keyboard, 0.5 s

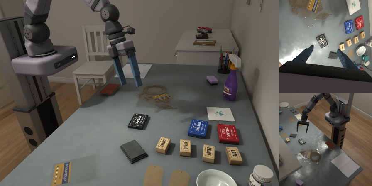R -58 334 740, 21 96 -16, 61 -26 -75, 104. Camera 530, -3 46 89, 100 6 0

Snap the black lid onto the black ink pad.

> d12 f55 s3 k8 q16 j14 x8
